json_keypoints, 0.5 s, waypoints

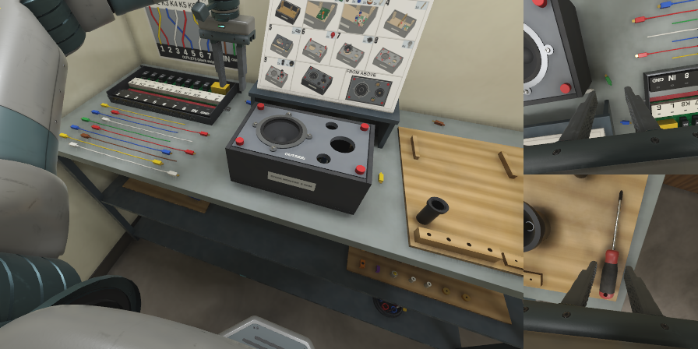R 563 -702 857, 0 0 -100, 10 -99 0, 50. L 686 318 980, 0 0 -100, 0 100 0, 50. Base. Camera 128 25 1322, 60 22 -77, 34 -94 0
{"right": {"points": [563.2, -701.9, 976.8, 559.4, -667.4, 856.7, 566.5, -737.2, 856.9]}, "left": {"points": [685.5, 318.0, 1100.4, 685.7, 353.0, 980.3, 685.5, 282.7, 980.4]}, "base": [0.0, 0.0, 0.000]}

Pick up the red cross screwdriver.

{"right": {"points": [562.1, -701.9, 943.1, 558.3, -667.3, 823.1, 565.3, -737.1, 823.2]}, "left": {"points": [685.6, 318.0, 1100.3, 685.8, 353.0, 980.3, 685.6, 282.7, 980.4]}, "base": [-0.1, -0.2, 0.000]}
